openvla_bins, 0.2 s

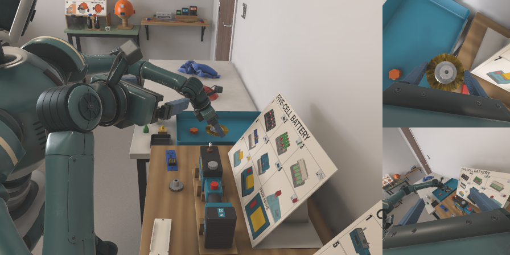R -66 -66 563, 42 -20 88, 87 38 -33, 110. L 101 1 1162, 47 67 57, 29 49 -82, 87. Base. Camera 1511, 4 -86 -51

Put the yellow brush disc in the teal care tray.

128 128 128 128 128 128 255 134 128 170 128 116 119 178 128 128 128
